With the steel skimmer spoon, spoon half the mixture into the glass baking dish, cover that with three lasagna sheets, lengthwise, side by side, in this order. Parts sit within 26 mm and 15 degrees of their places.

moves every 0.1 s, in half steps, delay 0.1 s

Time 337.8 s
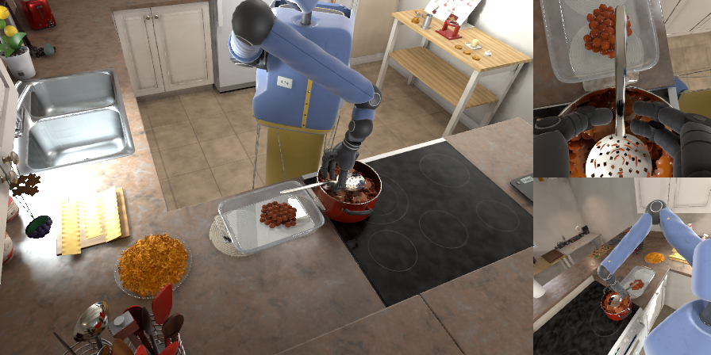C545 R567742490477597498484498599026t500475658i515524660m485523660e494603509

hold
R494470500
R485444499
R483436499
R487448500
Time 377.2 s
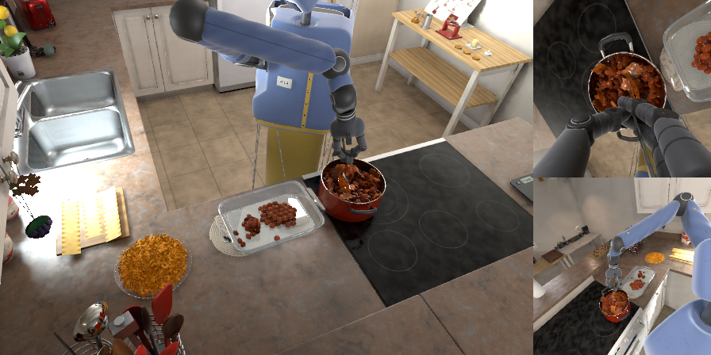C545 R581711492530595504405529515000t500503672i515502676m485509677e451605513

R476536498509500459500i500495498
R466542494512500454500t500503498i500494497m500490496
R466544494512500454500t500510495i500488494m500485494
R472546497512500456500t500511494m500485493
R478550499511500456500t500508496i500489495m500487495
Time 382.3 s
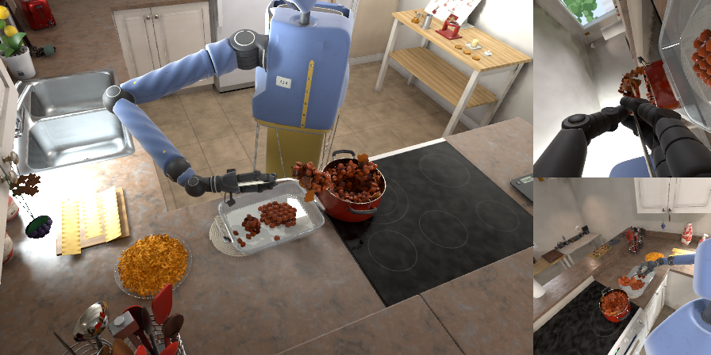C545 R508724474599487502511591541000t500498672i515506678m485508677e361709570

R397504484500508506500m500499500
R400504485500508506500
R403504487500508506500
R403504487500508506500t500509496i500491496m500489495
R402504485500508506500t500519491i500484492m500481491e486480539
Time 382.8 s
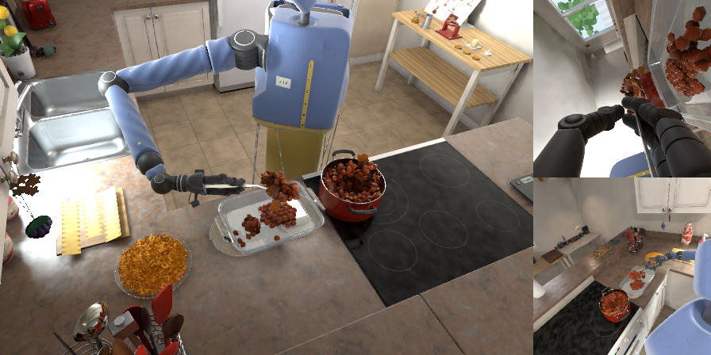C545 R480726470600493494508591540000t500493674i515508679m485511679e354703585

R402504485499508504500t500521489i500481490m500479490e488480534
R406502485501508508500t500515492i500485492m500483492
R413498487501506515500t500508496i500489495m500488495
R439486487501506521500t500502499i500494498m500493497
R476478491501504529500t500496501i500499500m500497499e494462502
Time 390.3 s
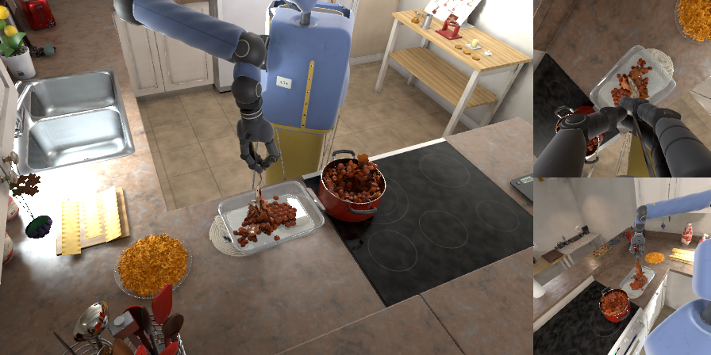C545 R503692459520598495411520541000t500497672i515505677m485506676e407605539

R501496502t500501499i500498499m500497499
Rt500495502i500503502m500502501
hold
Ri500502501
hold
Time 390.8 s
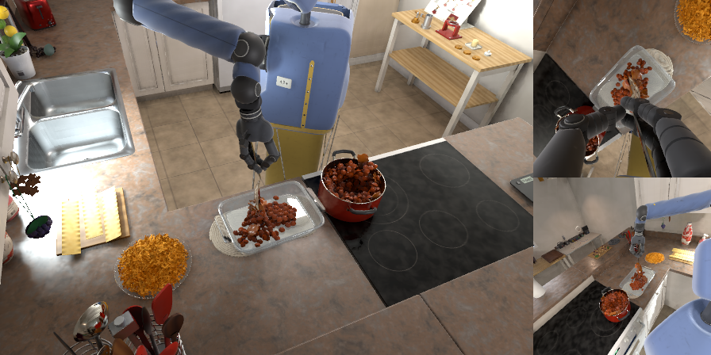C545 R502692459520598495411520541000t500494673i515507678m485509678e407605539

Rm500499499
Rt500509496i500493496m500492496
R505496503t500518491i500485493m500485493
R529486511499494498500t500522488i500482490m500482491
R558474522501488496500t500515492i500487493m500486494
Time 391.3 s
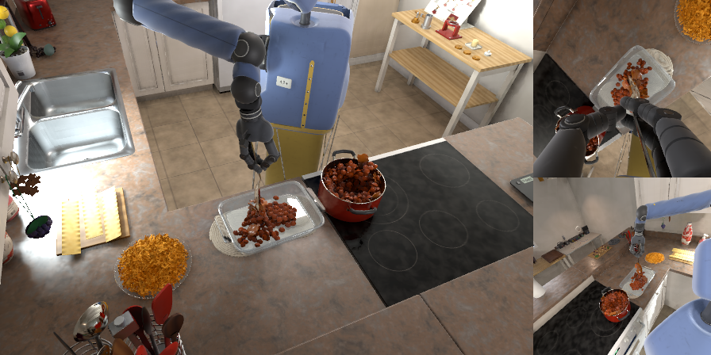C545 R503692459520598495411520542000t500496673i515506677m485507677e407605539

R580464532501484496500t500508496i500492496m500491496
R593460536501482496500t500502499i500496499m500496499e536480488
R594460536501480496500t500496501i500501500m500501500e540478487
R594462536500480494500t500496502i500502501m500501501e538484483
R596466539500480494500t500497501m500501500
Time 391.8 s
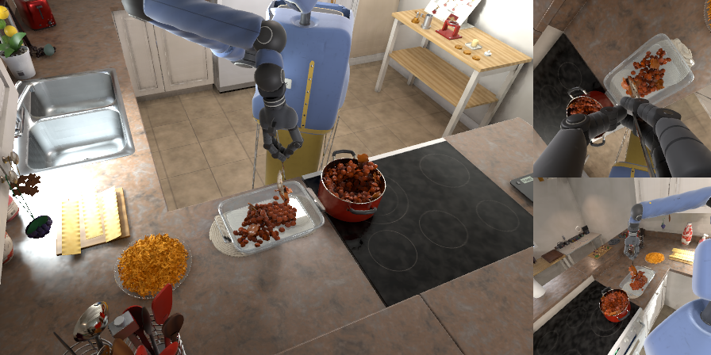C545 R522684466524597498407523528000t500496673i515506678m485508677e415600536

R597472543501480496500
R601480548499480498500m500499499
R602486552499478498500t500507497i500494497m500493497
R601492555499478498500t500516491i500487493m500485493
R601494555500480500500t500521488i500482491m500481491e562488477
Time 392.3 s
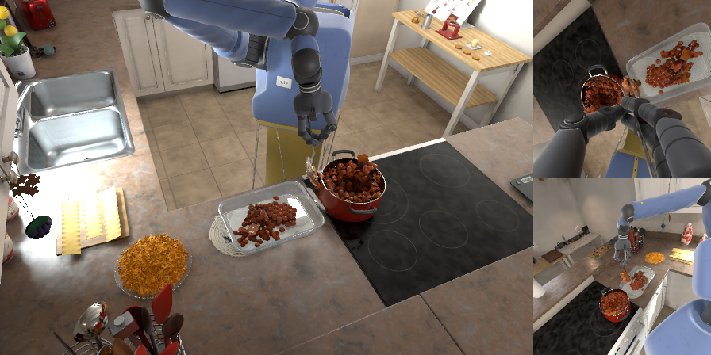C545 R551678479526596503404526508000t500495673i515506678m485508677e433595529

R599496555500480500500t500514492i500487494m500486494e567486479
R600496557500480500500t500507496i500492497m500492497
R600496557500480500500t500502499i500497499m500496499
R600496557500478500500t500496501i500502501m500501500
R600496557500478500500t500495501i500503501m500501500
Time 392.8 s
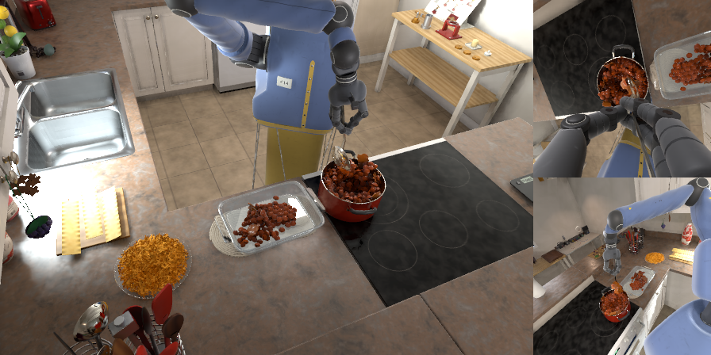C545 R575677492524597507404525492000t500496673i515505678m485507677e449591525

R600496557500480500500m500501500
R600496557500480500500t500498501
R600496557500480500500t500508497i500494497m500493497
R600500557500480500500t500517492i500486493m500486493
R598506558500480500500t500522489i500482491m500481491
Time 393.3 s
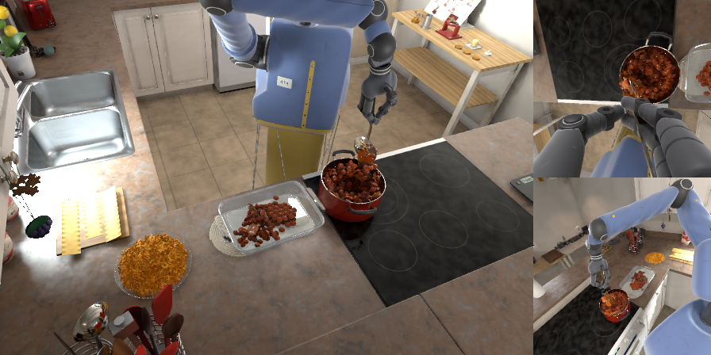C545 R600677507521597511407524473000t500493673i515507678m485509678e473587522

R577530548499486498500t500515493i500487494m500486494
R550554534499492498500t500508496i500492496m500492496e541524478
R515560512t500502499i500496499m500496499
R490548491t500496501i500501500m500501500
R470526474t500495502i500502501m500501501
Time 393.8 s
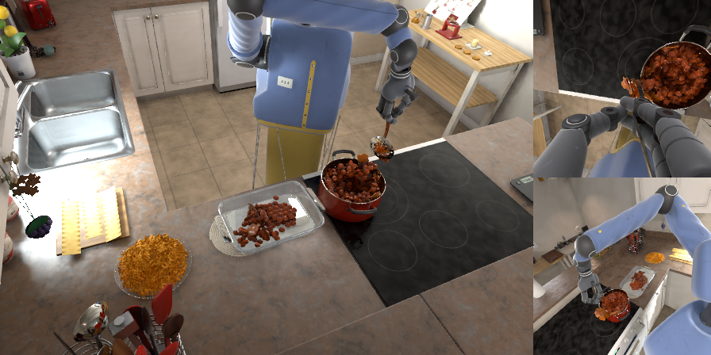C545 R618687517520597513410523462000t500497673i515506678m485507677e489590518

R461510467t500496501m500501500
R460502463
R462508462t500502499i500498499m500497498
R468520467t500512494i500491495m500489495
R474534473t500520489i500484492m500483492
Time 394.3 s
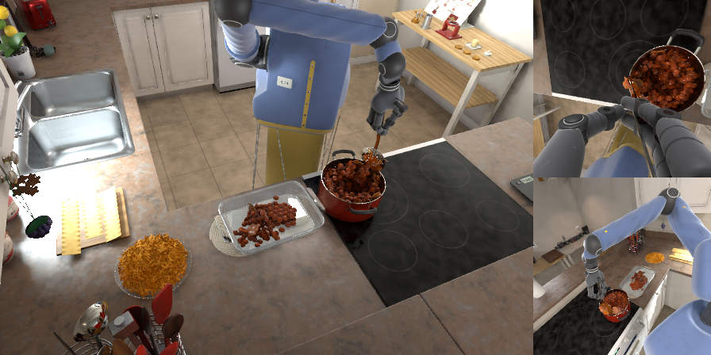C545 R607692507521597513410524463000t500493674i515507678m485508677e479594515

R477538476i500485492
R476534474t500511494i500490495m500489495
R470524468t500505497i500495498m500495498
R464512464t500499500i500501500m500499500
R460498463498508501500t500495502i500504502m500503501
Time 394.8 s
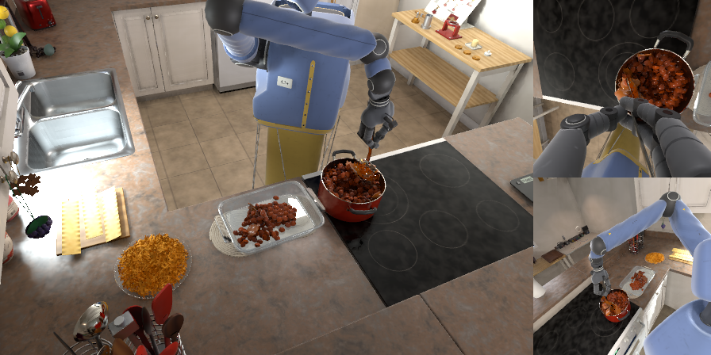C545 R600700500521597514410525463000t500496672i515505677m485506677e475598513

R459480465500518500500t500496501
R461464471501528497500i500503501
R462454475501534497500
R455454479501536497500t500508497i500494497m500493497
R448458484503536497500t500518492i500486493m500486493e428502518
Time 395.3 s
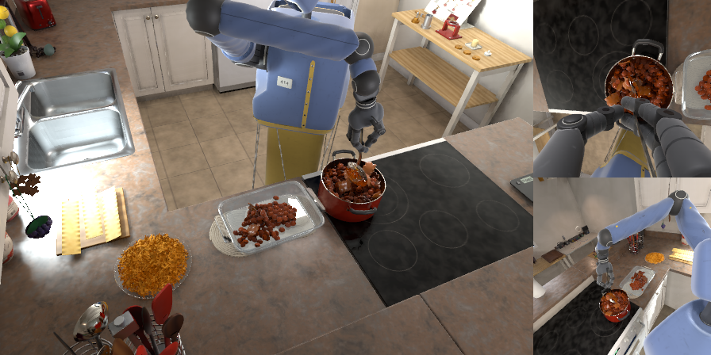C545 R589695491526596511406527481000t500491674i515508678m485509678e461600514

R437470488504536494500t500522489i500482491m500482491e413510519
R427480489503536495500t500515493i500487494m500487494
R430488492503532495500t500507496i500492496m500492496
R446492495501524496500t500501499i500496499m500496499
R472496499501514497500t500496501i500501500m500501500
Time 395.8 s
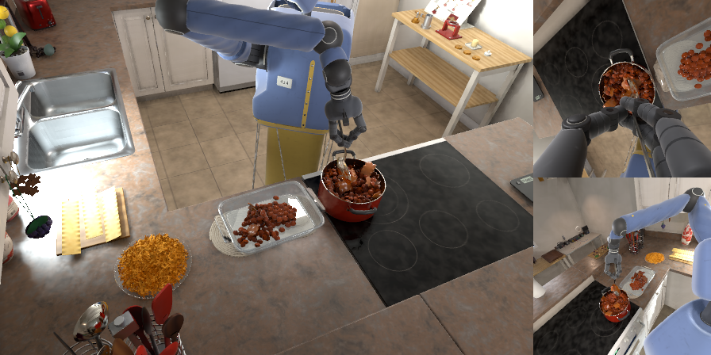C545 R570688487534594503407533515000t500497673i515506677m485507677e435603520

Rt500495502i500502501m500502501
R505498503501500502500m500501500
Rt500498501
Rt500503499i500497499m500496499
R501496502t500513494i500489495m500489495
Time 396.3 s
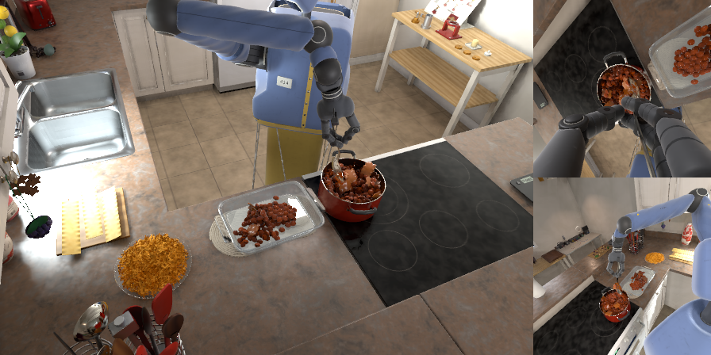C545 R568687486534594502408533519000t500493674i515508678m485509678e434604521

Rt500521488i500482491m500482491
Rt500517491i500485493m500485493
Rt500510495i500491496m500491496
Rt500503498i500496498m500496498
Rt500498501i500501500m500501500
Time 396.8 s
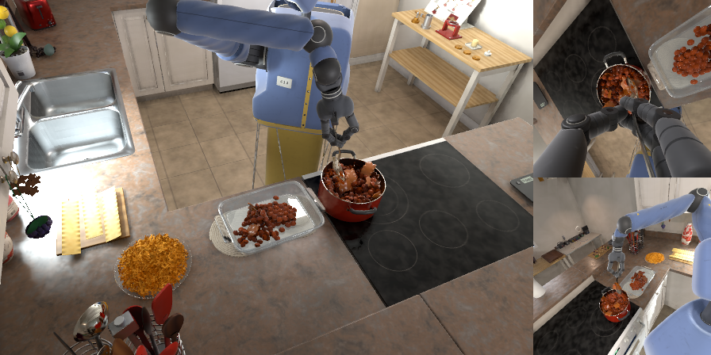C545 R568687486534594502408533519000t500497673i515505678m485506677e434603521

Rt500496502i500502501m500502501
Rt500496501
hold
Rt500499500i500499499m500498499
R522496507499492503500t500511496i500491496m500491496
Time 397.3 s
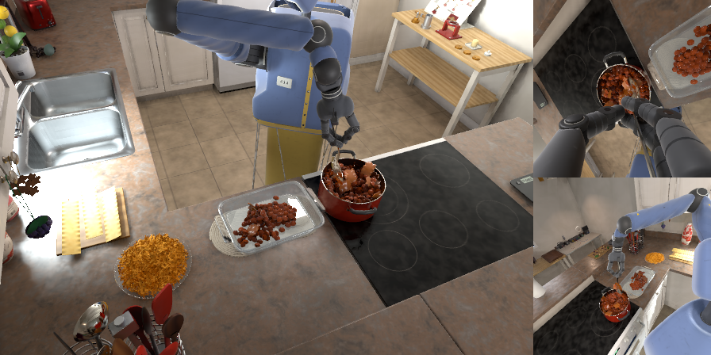C545 R568687486534594502408533519000t500493674i515508679m485509678e434603521

R549490519497482505500t500520490i500484492m500484492
R575486527496472508500t500521488i500482491m500482491
R589486533496468508500t500513492i500487493m500487494
R593486536496464508500t500507496i500492496m500493497
R591486537496464508500t500501499i500497499m500497499e604460503
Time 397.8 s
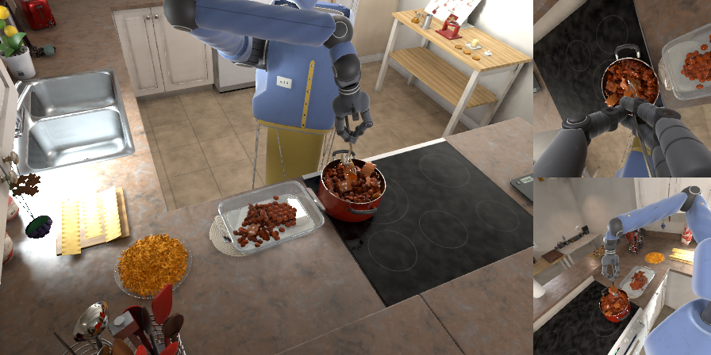C545 R583685492528596507404528498000t500497673i515505677m485506677e456596518

R587488540496468508500t500496502i500502501m500502501
R585492545496472506500
R577500548497480503500t500497501
R564510546499490503500
R549520538500496500500
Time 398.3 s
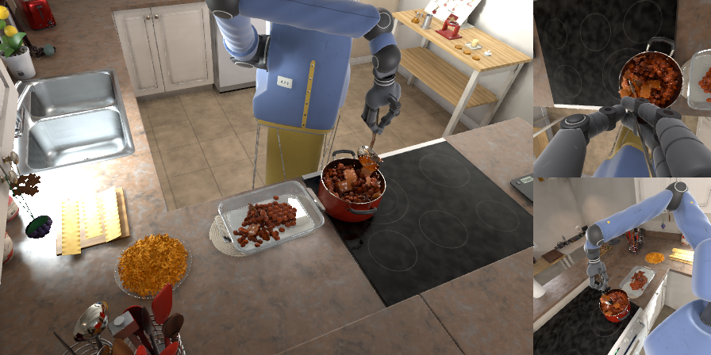C545 R603684502520597510406522473000t500494674i515507678m485509678e477589520

R536526530t500504498i500496498m500496498
R517530518t500514493i500489494m500488494
R501530504t500522488i500482491m500482491
R489532493t500514492i500487494m500487494
R481532487t500507496i500493497m500492497
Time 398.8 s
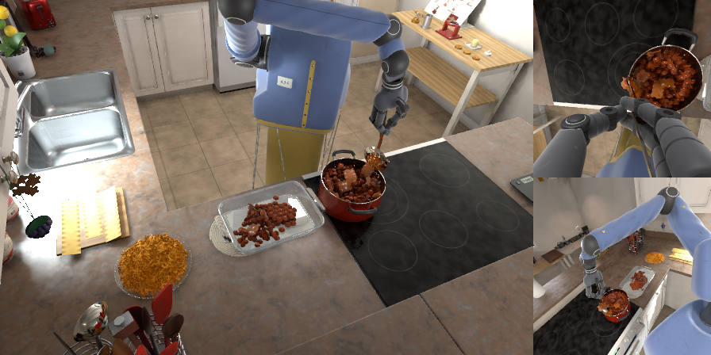C545 R611691508520597510407522472000t500497673i515505677m485506677e484592516

R477530482t500501499i500498499m500497499
R478530480t500495502i500502501m500502501
R476526481i500502501
R473524477t500497501
R467516471
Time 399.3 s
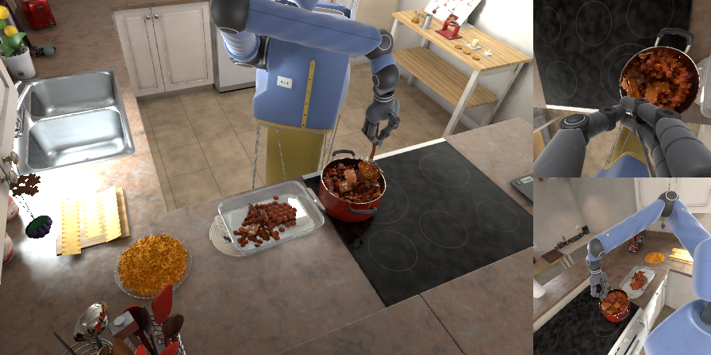C545 R605699503521597511407523472000t500494674i515506678m485507677e479597513

R461506467
R456484464500508500500m500501500
R454460465501518497500m500501500
R451442468503526497500
R445438470503530497500t500500501i500501500
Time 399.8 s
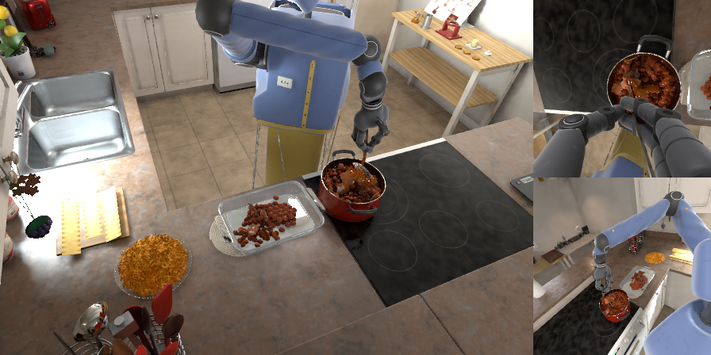C545 R594698494523597511406525478000t500493674i515506678m485507677e467599513

R433448470503530495500t500505498i500496498m500495498e418496526
R416466471503530495500t500514493i500489495m500488495
R411480475503526495500t500522487i500482491m500481491
R421486478503522495500t500515492i500487494m500487494
R451492487501516497500t500508496i500493496m500492496
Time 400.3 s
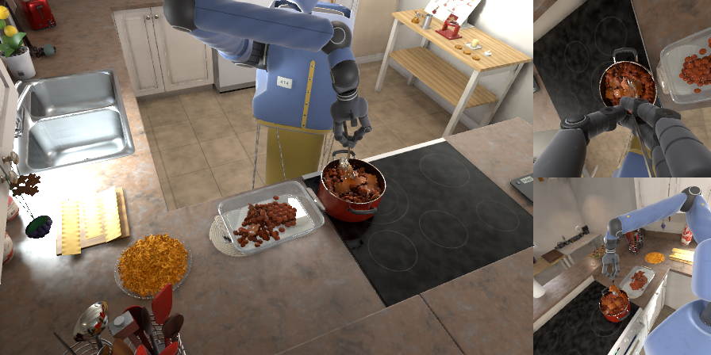C545 R574687485531595507405531505000t500497673i515505677m485506677e444600519

R484494495t500501499i500498499m500497499
Rt500496502i500502501m500502501
Rt500496501i500502501
Rm500501500
R501500502
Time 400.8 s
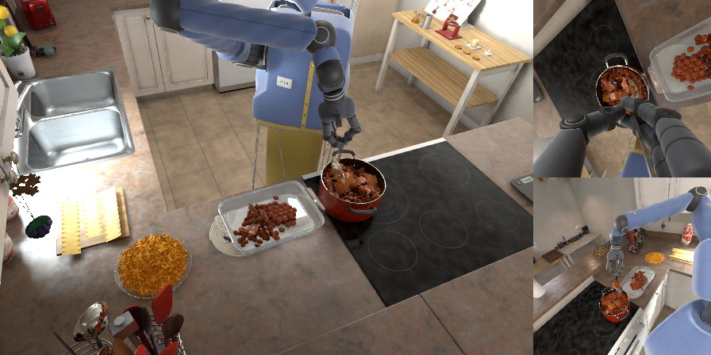C545 R568686483532594505406532511000t500494674i515507678m485508678e437601521

R501522502t500501500i500499500m500498499
R503550503499500503500t500512495i500491496m500490496
R503570503499500504500t500520490i500484492m500483492
R505574503499500504500t500520489i500483491m500483491
R515562506t500512493i500489494m500489494e513524477
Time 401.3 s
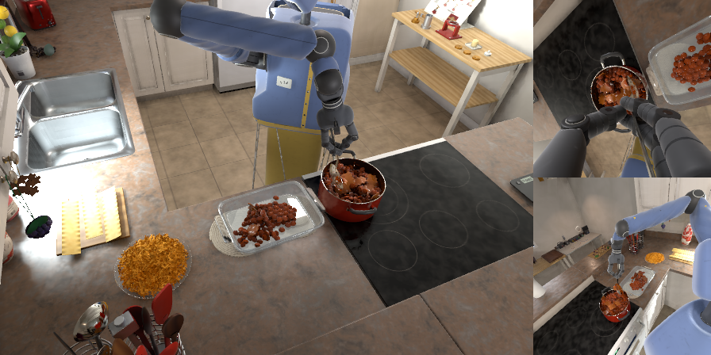C545 R567696483531595505405530511000t500496673i515505678m485506677e437606518

R529546511t500506497i500494497m500494497
R542530517t500500499i500499499m500499499
R551518519499500498500t500496502i500502501m500502501
R554510517501500496500t500496501i500502501
R551510519503500495500
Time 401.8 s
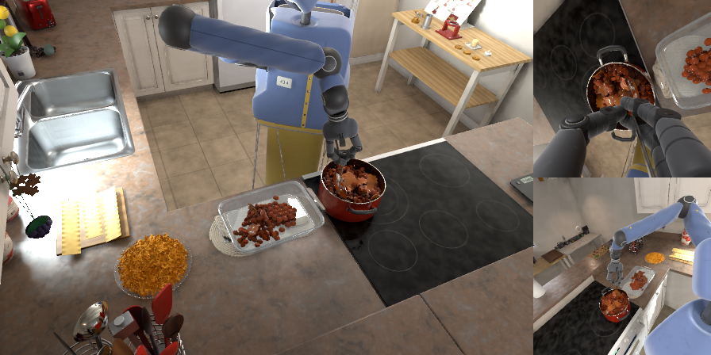C545 R575707486531595505405530511000t500495673i515506678m485507677e444610512

R525516511504500486500
R491524499507500472500t500507497i500494497m500494497
R465534491511500463500t500517492i500484493m500485493
R460540488514500459500t500522488i500478489m500479490
R466546488514500459500t500516491i500480490m500481491
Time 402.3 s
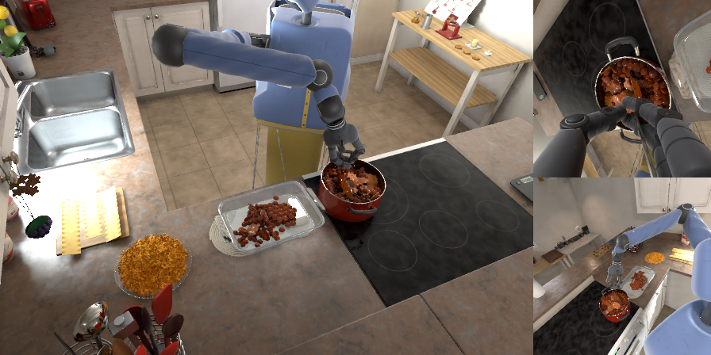C545 R577712487545589509411544513000t500498672i515509678m485509678e433625509

R473550490513500458500t500509495i500486493m500487494
R476552491513500458500t500503499i500491497m500492497e388650525
R477552493513502458500t500498501i500496499m500497499e399648532
R481540494514502459500t500494503i500499500m500501500e412638534
R484526495512500460500t500494502e430628536
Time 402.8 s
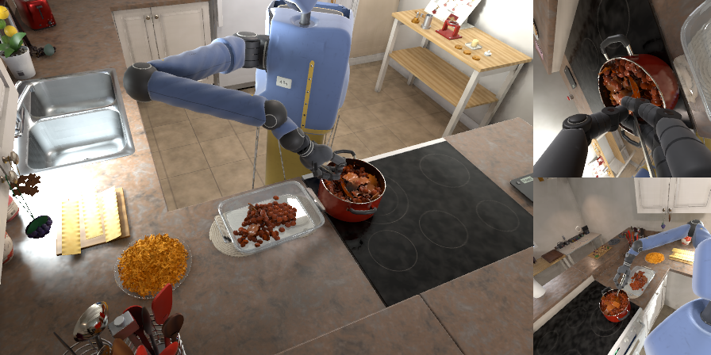C545 R569724484571568519430569520000t500499672i515508678m485508678e407658512

R481516494512500460500i500498499e434620541
R477510493513500458500t500499500i500495498m500496499
R472506493513500458500t500511495i500486494m500487495
R472506493512500456500t500520490i500478490m500479491
R472506493514500455500t500520489i500476489m500478490
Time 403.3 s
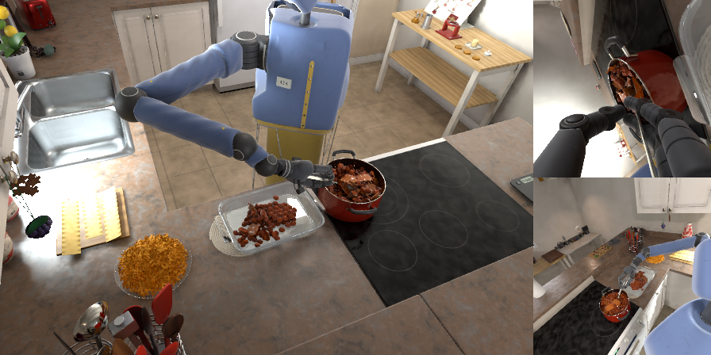C545 R561728481589537525457586528000t500499672i515509679m485510678e390689524

R471506491515500457500t500512494i500482492m500484493
R476498491513502458500t500506497i500488495m500489496
R478494493514502459500t500501500i500493497m500494498
R482490496512500466500t500495502i500497499m500499500
R485486494510500473500t500494502i500499499m500501500
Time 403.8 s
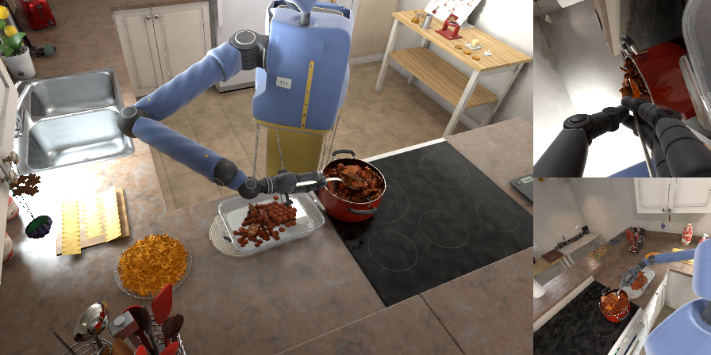C545 R555727479596505527485591538000t500500672i515508678m485509678e385711533

R493488498507500483500m500500499
R498494501i500498499m500499499
R503496501501500496500t500500501i500496498m500497499
Rt500510495i500488495m500489496
Rt500520490i500480491m500482492
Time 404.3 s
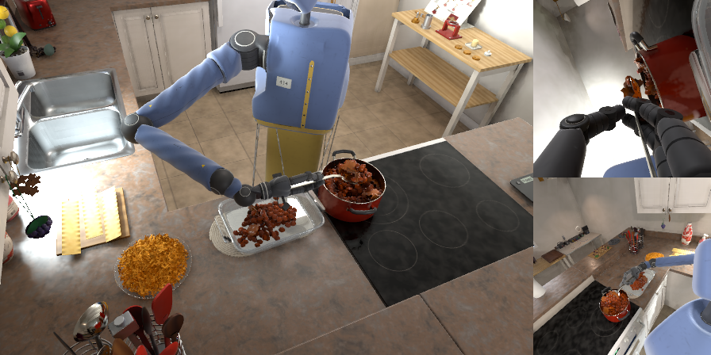C545 R552725478596492527496591542000t500494674i515509679m485510678e385720536

Rt500520488i500479490m500481491
Rt500515492i500483492m500485493
Rt500508495i500488495m500490496
Rt500503498i500493497m500495498
Rt500497501i500498499m500499500
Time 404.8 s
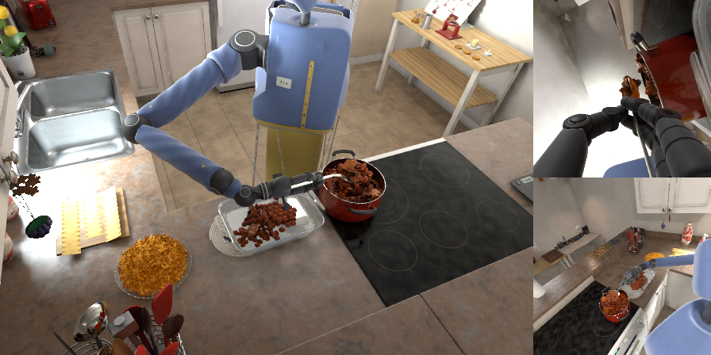C545 R552725478596491527496591542000t500499673i515507678m485507677e385720536

Rt500496502i500499500m500501501
R487498500499504498500t500496501i500499500m500501500
R463498496501506497500
R434498493503510495500e457502555
R411498488502514493500t500509496i500490495m500491496
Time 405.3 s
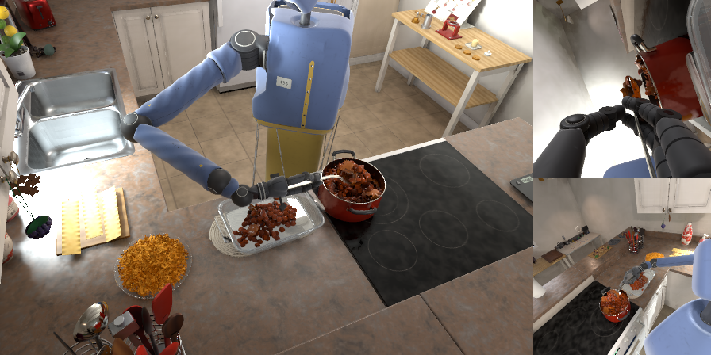C545 R548725478597491524498591542000t500494674i515509679m485510678e383720540

R398498486502518493500t500519491i500482491m500484493
R396500485502518493500t500522488i500479489m500481491
R397502482501516496500t500513493i500485493m500487494
R398506480501514497500t500507497i500490496m500492497
R403510476501512502500t500501500i500495498m500497499
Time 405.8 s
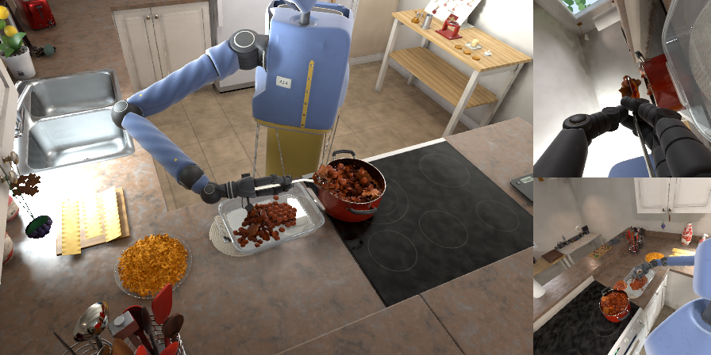C545 R522726473599487510508590543000t500499672i515507678m485507677e369720560

R408514472501508508500t500495502i500499500m500501501
R414514470499506511500m500501500
R415516468500506513500i500499499e479460524
R422512469499506517500i500498499
R434502474499504523500t500504498i500494497m500495498
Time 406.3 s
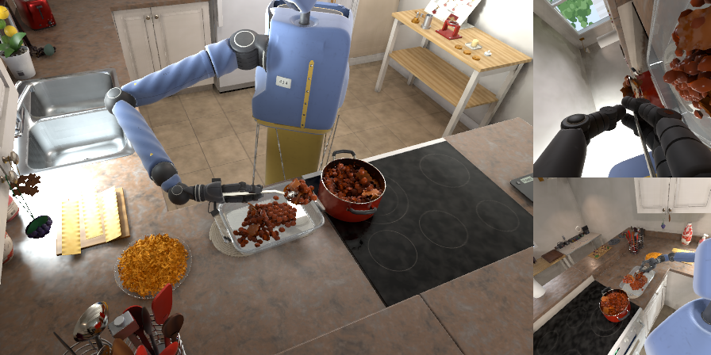C545 R496730465600494501505590542000t500494674i515509679m485510678e361712571

R460492482500504530500t500514493i500486494m500487495
R488478489500502536500t500522488i500479490m500480491
R513470496498500539500t500517490i500482491m500484492
R527468499499500540500t500510494i500488494m500490495
R535470503499500540500t500504498i500493497m500495498
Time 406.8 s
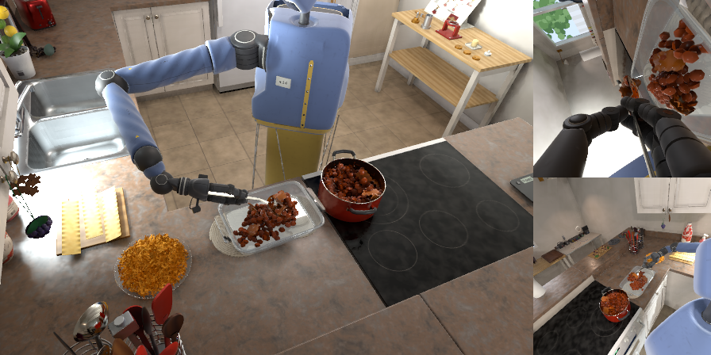C545 R487729460598521498481589542000t500499673i515506678m485507677e358693570

R539466504499498540500t500498501i500497499m500499500
R541464503501498540500t500495502i500499500m500501501
R545460502500500538500t500496501i500499500
R549456502498500539500
R554454503501498540500i500498499m500499499e552402434
